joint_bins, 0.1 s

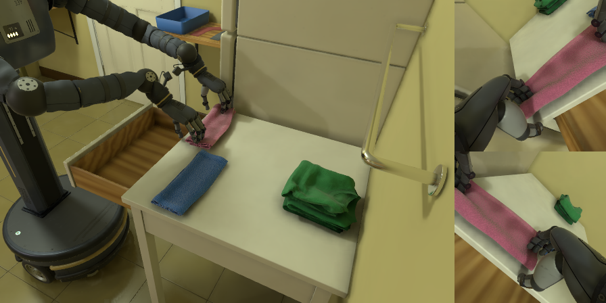R joints 64 2 -84 67 23 -65 71, 644 77 821, 12 1 -99, 99 9 12, 51, tips 15 14 124, 21 80 126, 4 80 125, -13 81 122, -28 83 110. L joints 41 43 -47 86 35 -53 32, 649 277 820, 11 -1 -99, -99 7 -11, 51, tips 15 -13 124, 21 -80 125, 4 -80 125, -13 -80 122, -28 -82 110. Torso joints 684. Base. Camera 1050 -683 1422, -27 74 -61, 93 36 4

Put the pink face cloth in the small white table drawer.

128 129 128 129 128 127 128 134 128 128 128 128 128 128 128 128 128 128 128 128 128 128 128 128 128 128 128 128 128 128 134 128 128 128 128 128 128 128 128 128 128 128 128 128 128 128 128 128 128 128
